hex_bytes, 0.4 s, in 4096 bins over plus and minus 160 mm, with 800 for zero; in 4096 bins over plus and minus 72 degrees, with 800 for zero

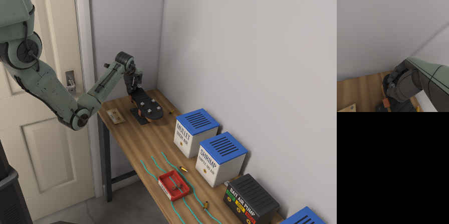R -118 895 1321, 0 100 0, 31 0 95, 11, tips 19 41 149, 31 70 150, 8 71 149, -13 51 67. Base. Camera 1014, 6 62 79, 100 -9 0

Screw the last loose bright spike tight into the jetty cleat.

8048038037FF7FE6B6DD97FE7C78018038388077FF83C808800800800800800800
